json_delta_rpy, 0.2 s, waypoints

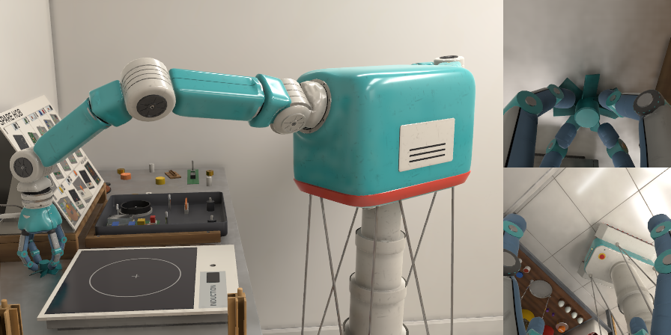R 391 -302 927, -1 1 -100, -93 37 1, 126, tips 0 -73 123, 72 0 123, 0 72 123, -72 0 123. L 240 770 825, -1 -1 -100, 94 33 -1, 33, tips 0 23 123, 23 0 123, 0 -24 123, -23 0 123. Base. Camera -910 1032 1296, 80 -55 -24, -57 -82 0

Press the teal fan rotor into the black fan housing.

{"right": {"position": {"x": 0.6, "y": 0.4, "z": 0.0}, "rotation": {"roll": -0.1, "pitch": 0.4, "yaw": -0.6}}, "left": {"position": {"x": -0.5, "y": 0.0, "z": -0.3}, "index": {"index_x": 0.7, "index_y": 0.0, "index_z": 0.1}, "ring": {"ring_x": -0.1, "ring_y": 0.0, "ring_z": 0.0}}, "base": {"forward": 0.1, "left": -0.1, "turn_left": 0.1}}
